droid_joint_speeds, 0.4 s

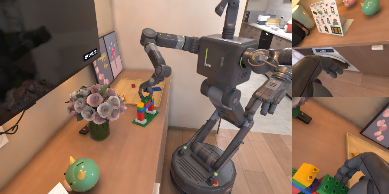R joints 105 27 -119 110 -108 95 -34, 447 -179 146, 0 0 -100, 45 -89 0, 31, tips 15 22 124, 23 67 125, 7 68 125, -10 40 66, -21 39 60. L joints 44 109 -29 124 93 -60 28, 360 419 326, 0 -1 -100, -100 0 0, 77, tips 15 0 124, 24 -93 126, 6 -93 125, -10 -40 66, -21 -39 60. Torso joints 295. Base. Camera 983 671 692, -47 -75 -47, -84 54 0

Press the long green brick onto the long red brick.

[-0.01, 0.00, 0.00, 0.00, -0.01, 0.00, 0.01, 0.89, 0.010, 0.090, -0.035, -0.005, -0.034, -0.013, -0.004, -0.048, -0.019, 0.000, 0.000, -0.008, 0.001, 0.000, -0.007, 0.00, 0.00, 0.00, 0.00, 0.00, 0.00, 0.00, 0.20, 0.000, 0.000, 0.000, 0.000, 0.000, 0.000, 0.000, 0.000, 0.000, 0.000, 0.000, 0.000, 0.000, 0.000, 0.000, 0.000, 0.000, 0.000, 0.000]
